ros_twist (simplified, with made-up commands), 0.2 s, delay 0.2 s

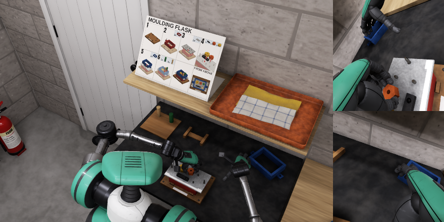R 575 -225 873, 5 35 -94, 100 -9 2, 96, tips 15 -36 107, 21 130 107, 4 130 108, -13 131 104, -30 123 86. L 459 -60 869, 1 -2 -100, -71 71 -2, 28, tips 16 -25 124, 21 -66 125, 4 -69 126, -13 -62 122, -28 -65 110. Base. Camera -335 -493 2186, 58 41 -70, 54 -84 -4

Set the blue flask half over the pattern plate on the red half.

right_twist: {linear: {x: 0.195, y: -0.142, z: -0.037}, angular: {x: -0.32, y: 0.10, z: -0.39}}
right_gripper: {position: 0.096}
right_thumb: {thumb_x: 0.000, thumb_y: 0.000, thumb_z: 0.000}
right_index: {index_x: 0.000, index_y: 0.000, index_z: 0.000}
right_middle: {middle_x: 0.000, middle_y: 0.000, middle_z: 0.000}
right_ring: {ring_x: 0.000, ring_y: 0.000, ring_z: 0.000}
right_little: {little_x: 0.000, little_y: 0.000, little_z: 0.000}
left_twist: {linear: {x: 0.048, y: 0.203, z: 0.060}, angular: {x: 0.02, y: 0.01, z: 0.00}}
left_gripper: {position: 0.053}
left_thumb: {thumb_x: -0.003, thumb_y: 0.010, thumb_z: 0.000}
left_index: {index_x: 0.000, index_y: -0.011, index_z: 0.000}
left_middle: {middle_x: 0.000, middle_y: -0.009, middle_z: -0.002}
left_ring: {ring_x: 0.000, ring_y: -0.021, ring_z: 0.000}
left_little: {little_x: 0.002, little_y: -0.020, little_z: -0.002}
cmd_vel: {linear: {x: 0.000, y: 0.000}, angular: {z: 0.00}}
